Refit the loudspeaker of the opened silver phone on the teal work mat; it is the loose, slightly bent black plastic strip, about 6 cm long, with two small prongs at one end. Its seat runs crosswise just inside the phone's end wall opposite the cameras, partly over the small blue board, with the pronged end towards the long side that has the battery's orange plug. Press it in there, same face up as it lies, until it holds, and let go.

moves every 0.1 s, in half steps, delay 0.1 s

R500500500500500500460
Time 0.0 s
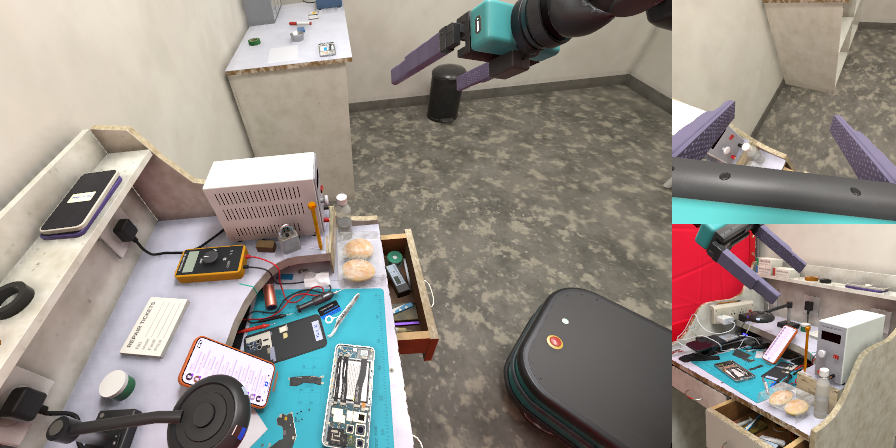C547 R535561387454559566589531535128e592526341

R493502491500498498460
R482502474499494494460
R469506452500488488460
R456508434500482484460
R446512421499476480460
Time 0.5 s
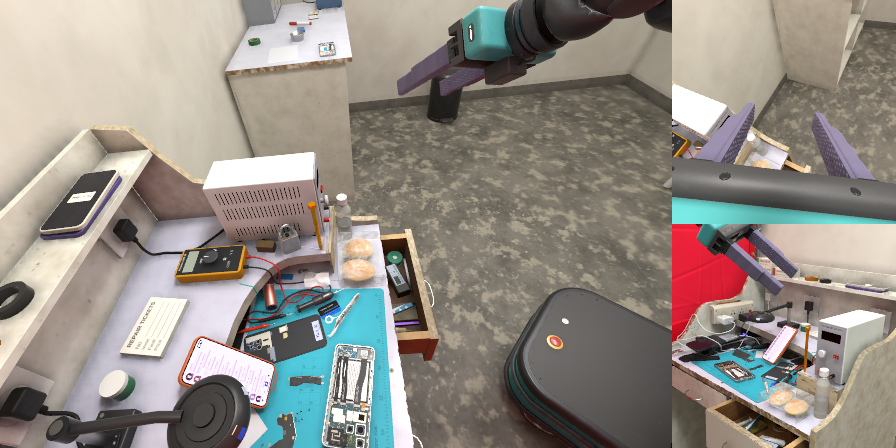C547 R530562380453562563588525540067e588525338

R438514410499474478473
R436518406501472478500
R436522406499472480500
R436526406499470480500
R436528408499470480500
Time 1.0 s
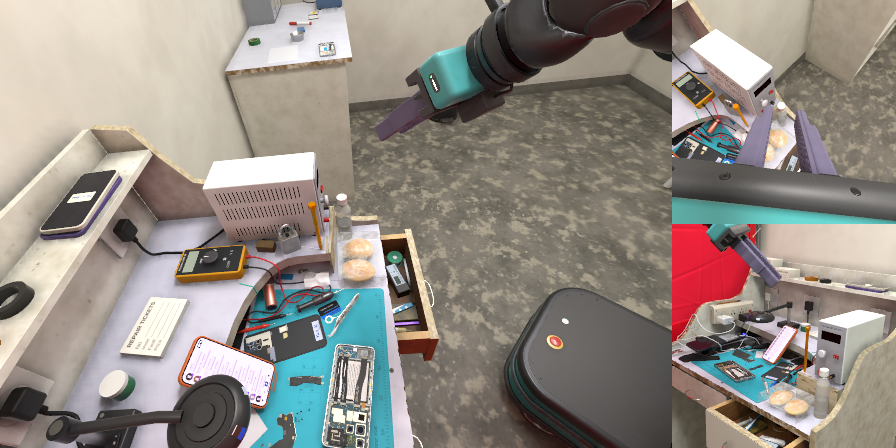C547 R514566357452571552579509560030e573523325

R436532408499468482500
R438536410499468482500
R438542412498468484500
R439546414498470484500
R441554418498470486500
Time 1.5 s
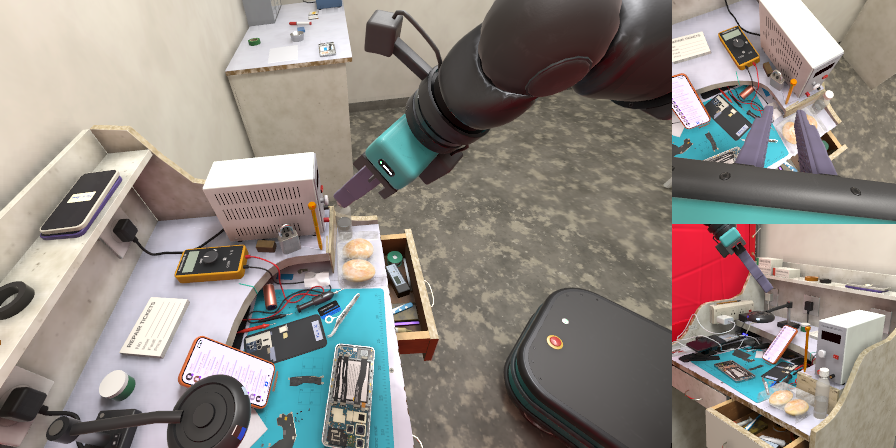C547 R498576333452579539560497580030e557525312

R442560422498468486500
R444566425496468488500
R447572429496470488500
R452580436497472490500
R453586442497472490500
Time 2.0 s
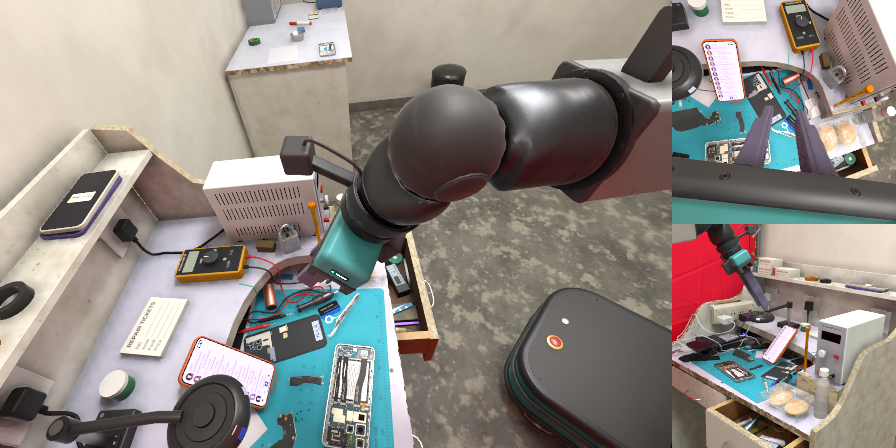C547 R483593313454585525535492593030e541535302

R458594452495472493500
R463598457493474493500
R471602466493476493500
R474604476491476495500
R482598485491480495500
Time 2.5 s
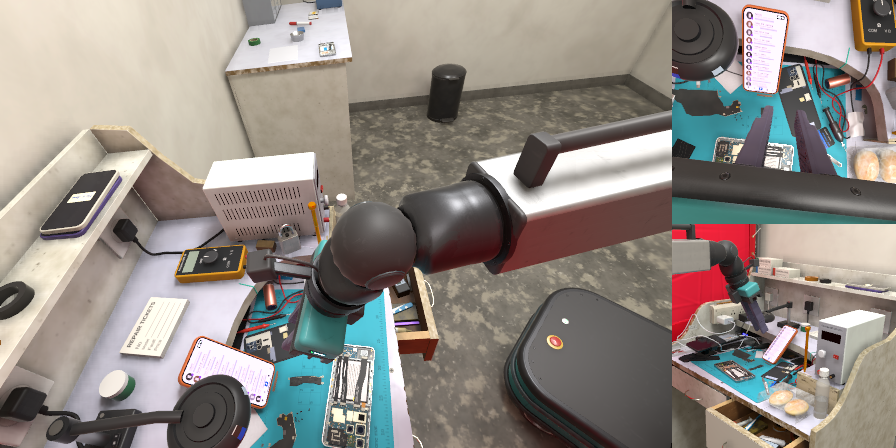C547 R473619301456589510512495599030e529554300

R487582492493486497500
R493556493496490499500
R495534497496494499500
R498518500
hold
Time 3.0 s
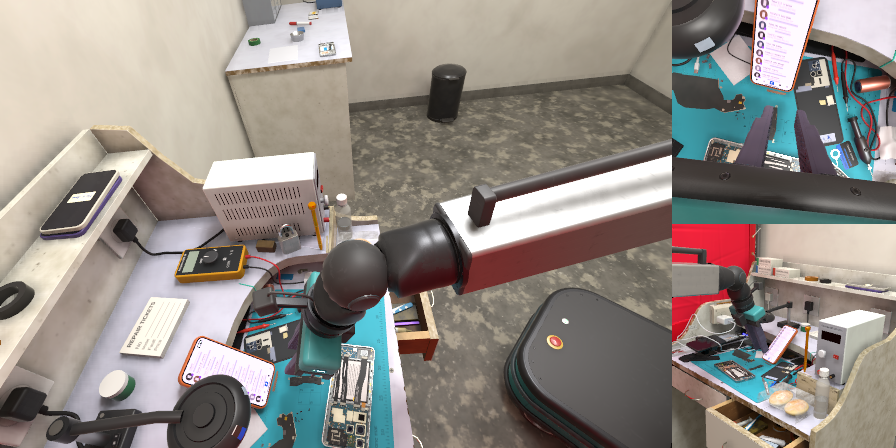C547 R471636299458591501502500600030e525570304

R500500500
hold
hold
R505516493500498500492
R508532487
R510548484
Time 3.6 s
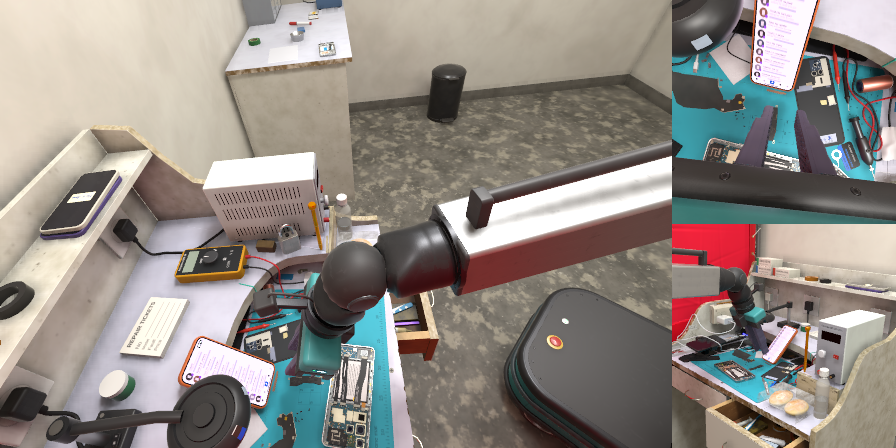C547 R471637299458591501501500600030e525571304

R508554487
R505550491
R503538495
R502524498
R500512500
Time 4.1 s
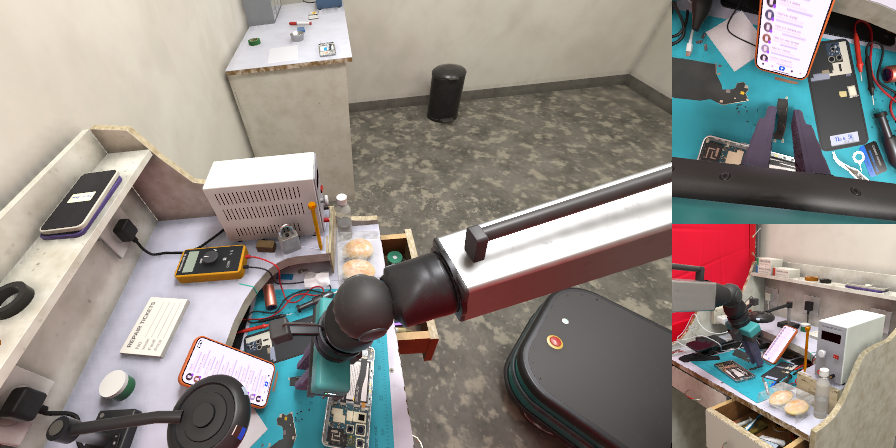C547 R473649296458591501501500600022e526582301

R500506500
hold
R500500500500500500488
hold
hold
hold
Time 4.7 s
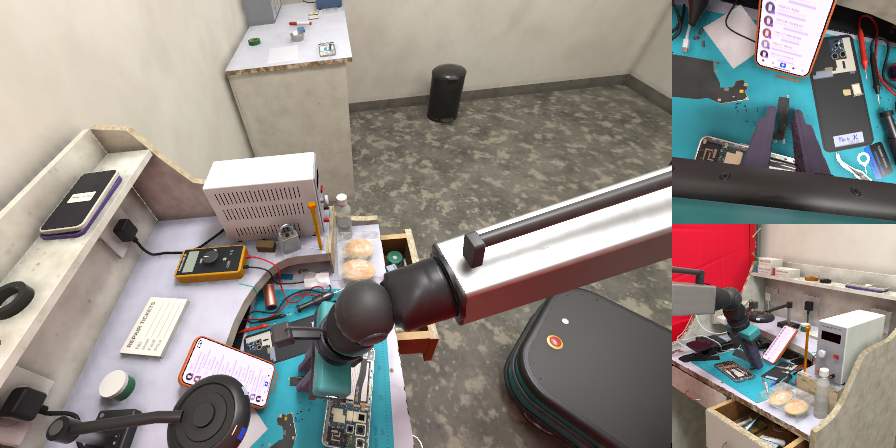C547 R473651296458591501501500600022e526584301

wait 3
R500500500500500500497
hold
hold
R502486502
R507472505500502500500
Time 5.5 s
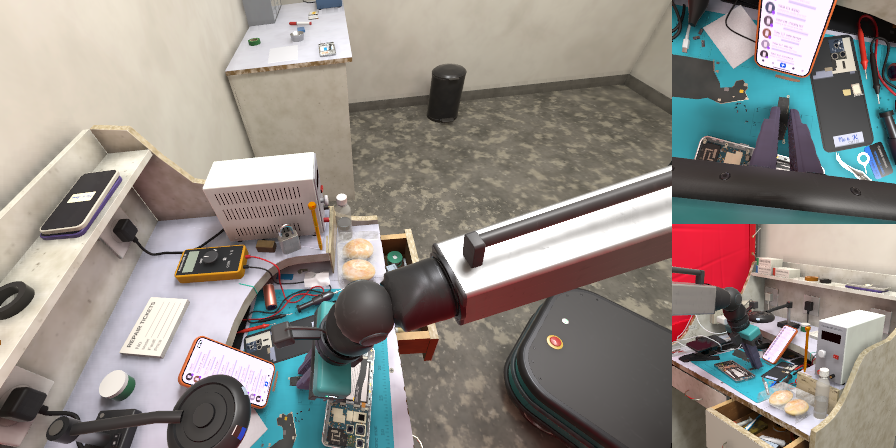C547 R473651296458591501501500600012e526584301

R522458513500506498500
R542454524499510496500
R570466538499514492500
R588486548499516492500
R581508545501516494500
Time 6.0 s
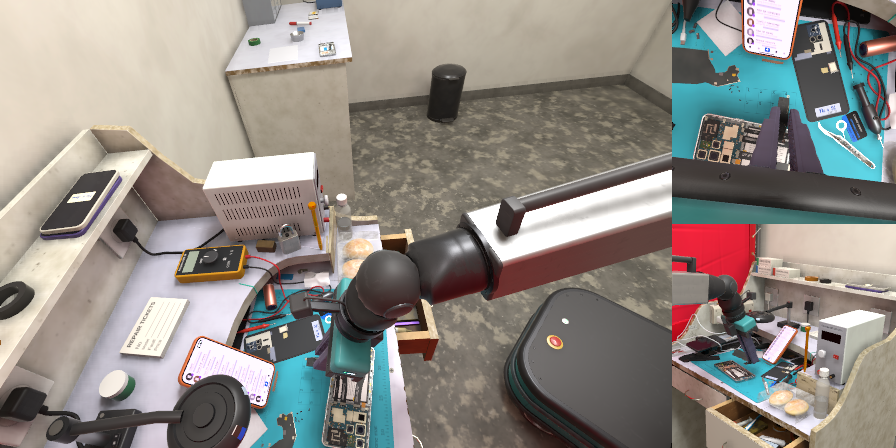C547 R484642302461592503509500600012e534575304

R562522535501512494500
R535526521501508496500
R516520510
R505512503
hold
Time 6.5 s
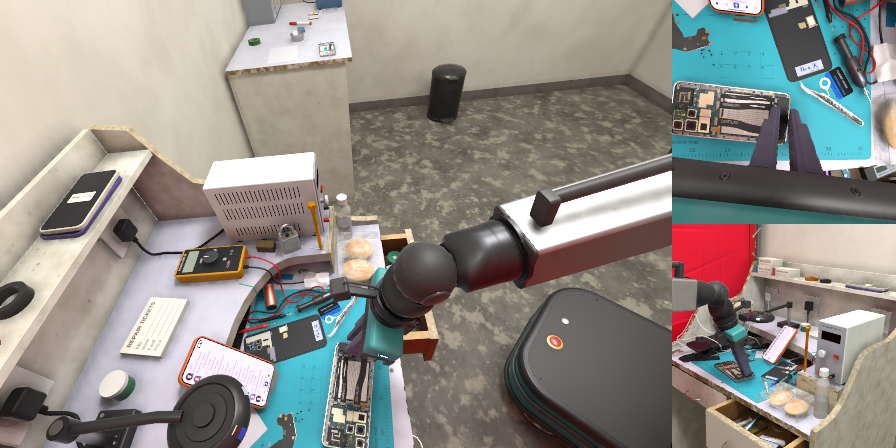C547 R495646309464593507517499599012e545577309

hold
hold
R500506500
R500510500
R500512500
R500510500
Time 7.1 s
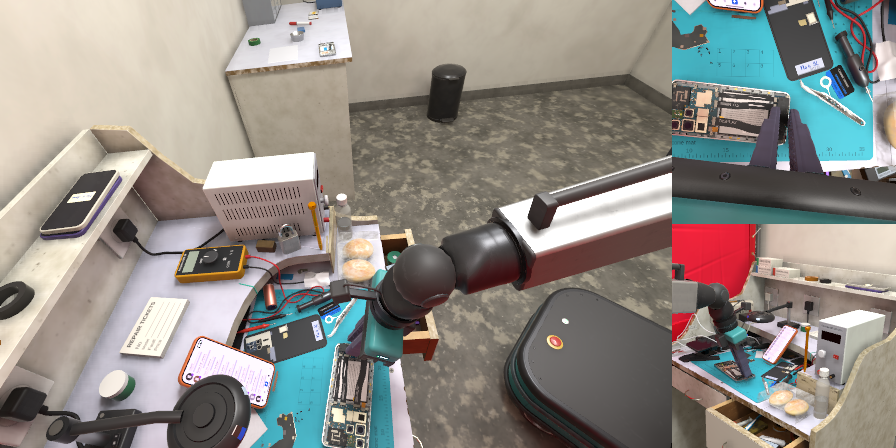C547 R495648309464593507517499599012e545579309

R500506500
R500504500
hold
hold
hold
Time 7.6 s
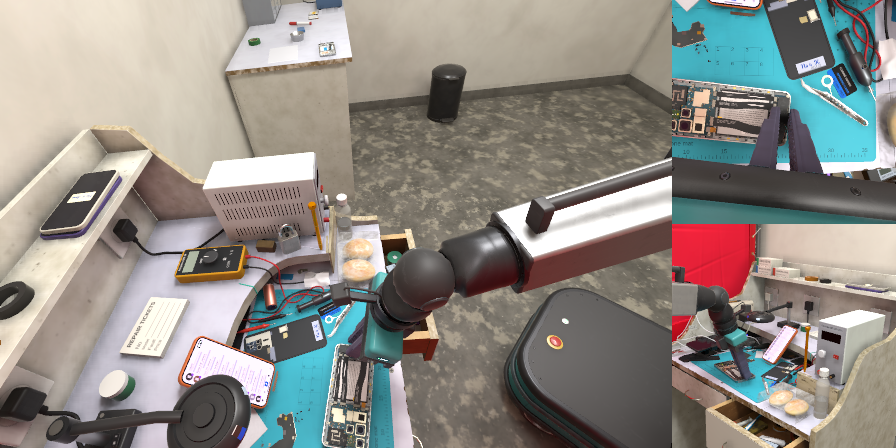C547 R495649309464593507517499599012e545580309

R500500498
hold
hold
hold
R500500500498500500504
hold
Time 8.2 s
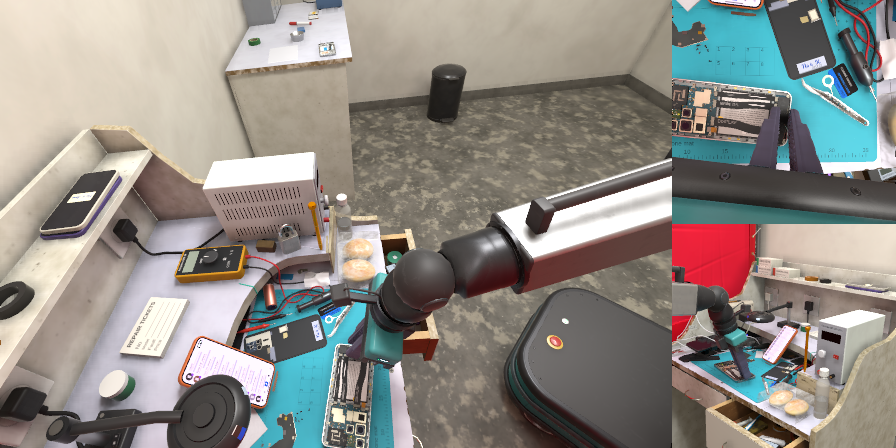C547 R495649309464593507517499599012e545580309

hold
hold
hold
hold
R500496500
R500494500500500500484
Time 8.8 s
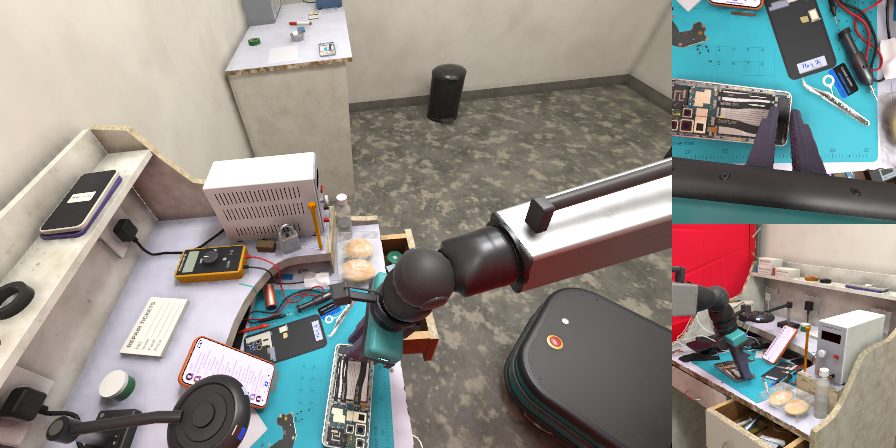C547 R495649308464593506517500599016e545580309

R495494497500496500500
R491496493500494500500
R489498494
R489500496500498500500
R493502497
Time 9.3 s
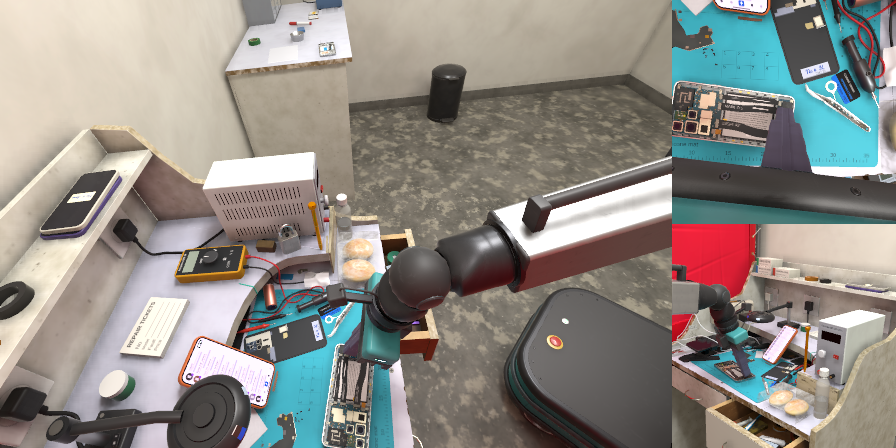C547 R494648307464593505514500599000e544579309

hold
R500504500
R500504500
R500504502
R500504502
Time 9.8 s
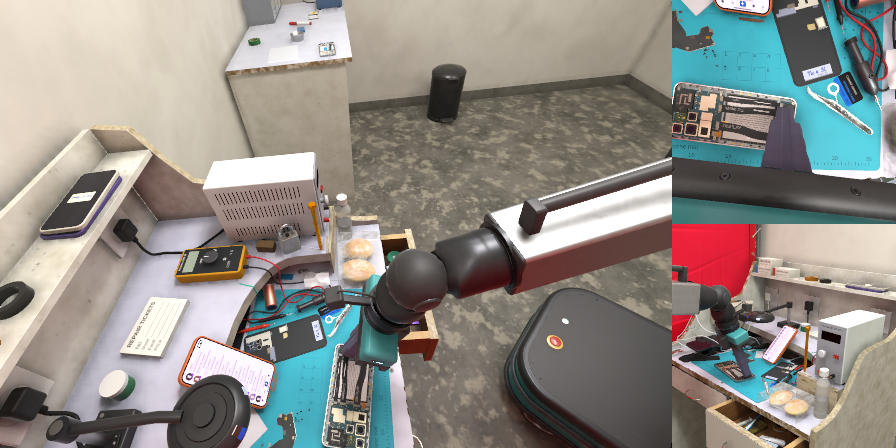C547 R493649307464593505514500599000e543580308

hold
R500504502
hold
R500506502
hold
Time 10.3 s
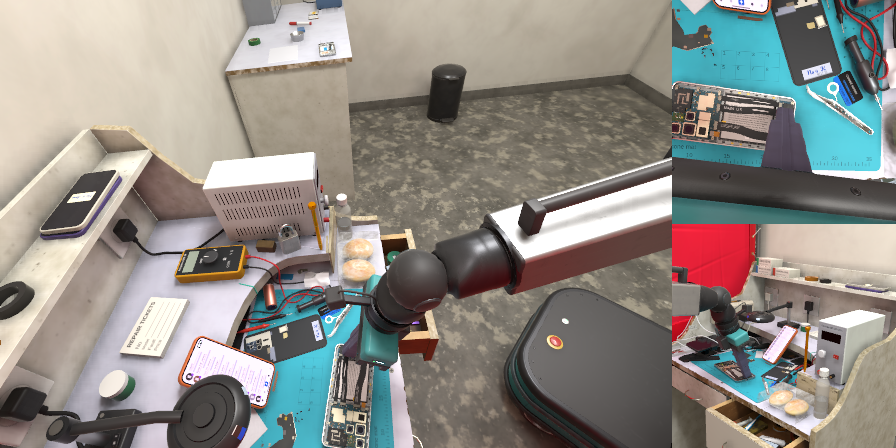C547 R493650307464593505514500599000e543581309

hold
R502494502
R504482501500500498540
R508462499500500500540
R514446498500500500540
R522436497500500500540
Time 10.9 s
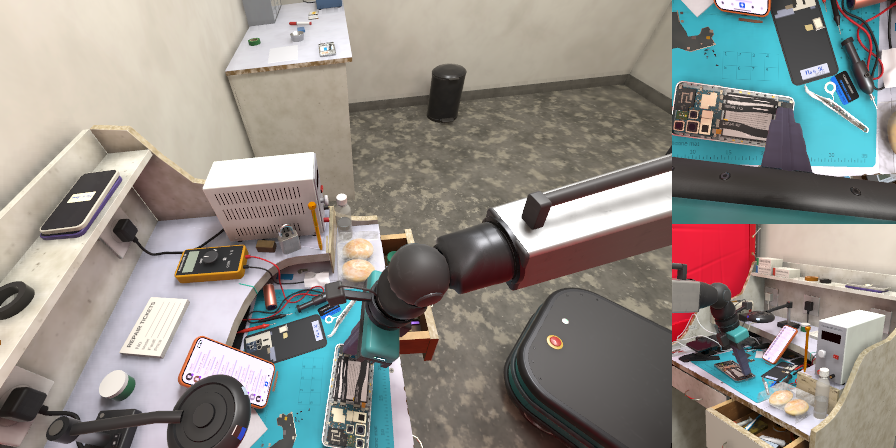C547 R494646308464593505514500599000e544577309

R526432496500500500540
R528438496500500500540
R526448496500500500540
R520466497
R512478498
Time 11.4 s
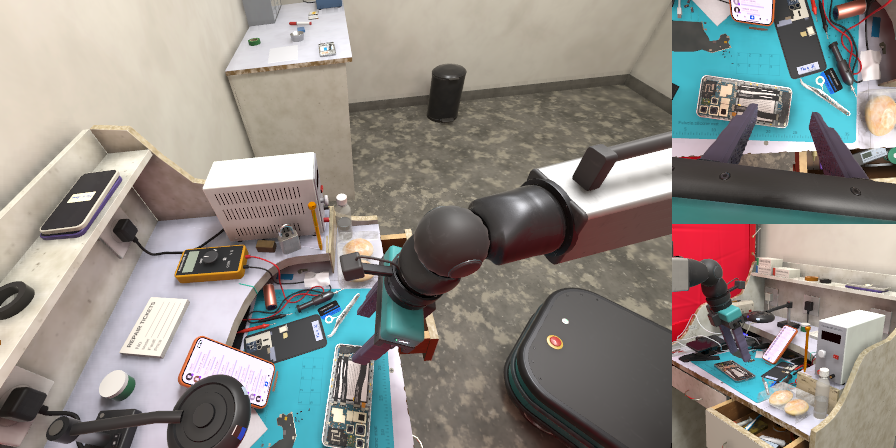C547 R501630307464593505514500599080e550563308

R506490499
hold
hold
hold
hold
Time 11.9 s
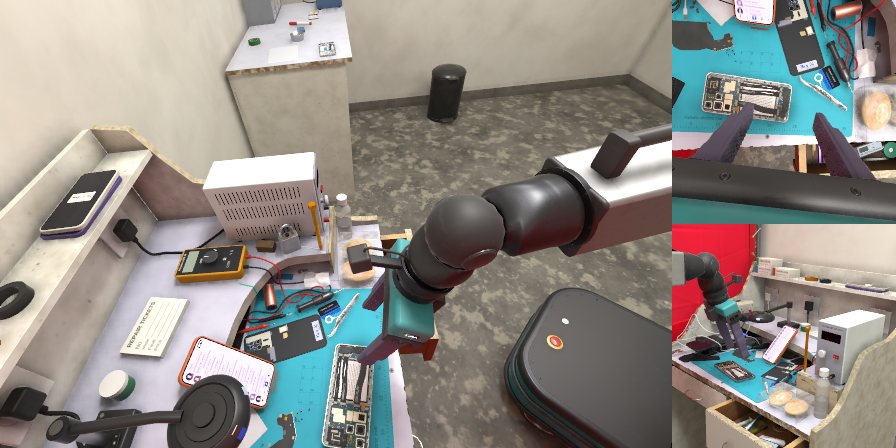C547 R502627306464593505514500599080e552561308

hold
hold
hold
hold
hold
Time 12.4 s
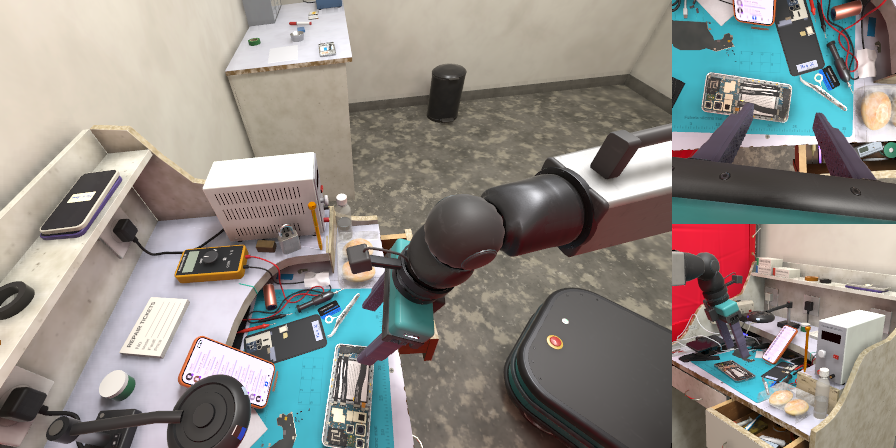C547 R502627306464593505514500599080e552561308

done
